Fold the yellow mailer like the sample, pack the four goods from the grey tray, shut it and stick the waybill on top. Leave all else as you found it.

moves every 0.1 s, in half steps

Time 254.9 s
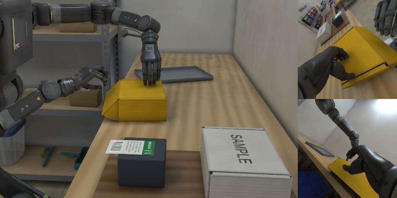C519 R453609588565553555540415535034t515537625i521587625m504584625r487551622l472553610e364625496 L498606594501600500496500600061t515491625i521416625m503414625r488414622l472412609e446549672

Rt500505500
R504502499t500505500
Rt500502499i500498500m500499500r499508501l499507501 Lm500497501
Rt500506498i500495500m500497500r500527500l500527500 Lt501501499
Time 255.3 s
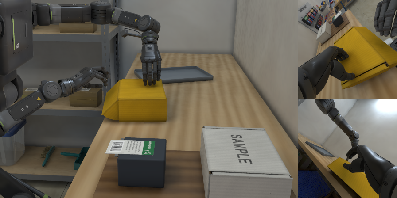C519 R453609588564553555540415535028t516542624i521586625m504583625r487555622l472557610e364625495 L498606594501600500496500600061t515491625i521416625m504414625r488414622l472412609e446550672

Rt499502500i500498500m500498500r500515501l499516501
Ri500495500m500495500r501493499l501491498
Ri500495500m500495500r501493499l501496499
Ri500495500m500495500r500493499l502502498
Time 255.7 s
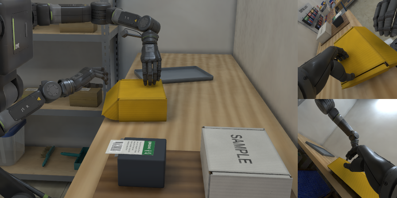C519 R453609588564553555540415535021t515543625i521580625m504578625r488560622l472563610e364625495 L498606594501600499496501600061t515491624i521416625m504414625r488414622l472412609e446550672

R504502499i500495500m500495500r500494499l501504499
R516520498i500495500m500495500r500495500l500494500
R532540499i500495500m500495500r500495500l500495500
R539548501i500495500m500495500r500495500l500495500 Lm500498501
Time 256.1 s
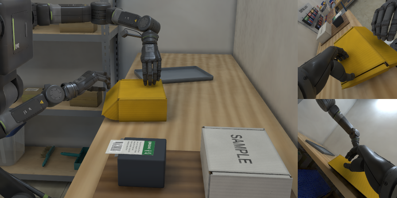C519 R457614588564553555540415535015t515543625i521574625m504572625r487555622l472562609e365625496 L498606594501600499496501600061t515492624i521416625m504414625r488414622l472412609e446550672

R540544500i500495500m500495500l500494500 Lt501501501
R539534501i500495500m500495500l500495500
R544536499499502503500i500495500m500495500l500494500 Lt501501501
R547532500i500495500m500495500l500496500
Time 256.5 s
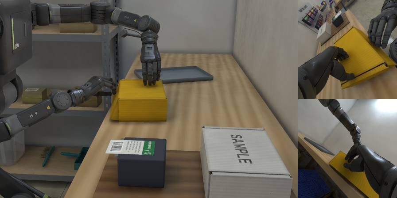C519 R462618588565552555539414534009t515544625i521568625m504566625r488550620l473555609e368626498 L498606594501600500496500600061t513491625i521416625m503414625r488414622l472412609e446550672

R544526499i500495500m500495500
R533516498i500495500m500495500 Lt503501500m501499501
R519508499i500495500m500495500 Lt503500500
Ri500495500m500495500
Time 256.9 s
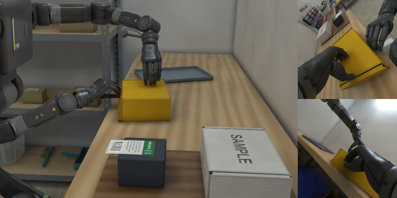C519 R466620588565552555539415534002t515544625i521562625m504560625r488547619l475552609e371626499 L498606594501600499495501600063t514493624i521416625m503414625r488414622l472412609e446550672

Ri500495500m500495500 Lt504499500m502500501
Ri500495500m500495500
Ri500495500m500495500
Ri500494500m500495500
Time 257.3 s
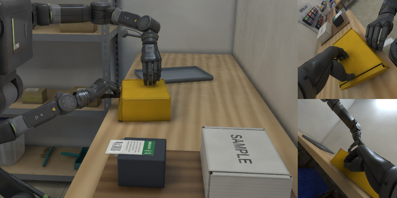C519 R466620588565552555539415534000t515543625i521556626m504554626r488547619l475552609e371626499 L498606594501600499496501600063t515492624i521416625m504414625r488414622l472412609e446550672

Ri500494500 L505506502501500504500t504498500m502501501
Rt501506498i500496499m500498499 L524484502501494502500
Rt502512495i500494497m500497498 L545472513496480501500
Rt501506498i500497498m500498499 L559476532488458496500t498500500
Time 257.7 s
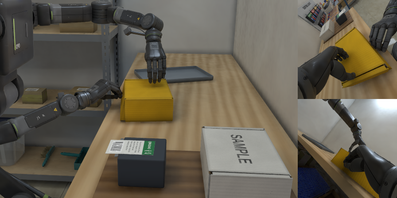C519 R468621588565553555540415534000t515545624i521554626m504551625r488550621l473553609e372626499 L504603595501600498488502599061t518491624i521416625m506414626r488414622l472412609e446549671

Rt501504499i500498499m500499500 L562494552481440494500m499501499
L559508563478430493500
L551526558480436492500t499500500e474502546
L534558541487454494500t499500500
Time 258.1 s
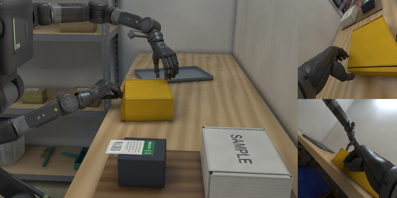C519 R468621588565553555540415534000t515544624i521554626m504552626r487551621l472553609e372626499 L515606606508599487449515585060t516491624i521416625m505415625r488414622l472412609e441549680

R501498497 L509574520492474496500
R509498497500498500500 L485564506497488499500
R515500494 L474536499
R519500495500496500500 L476516498i500501501
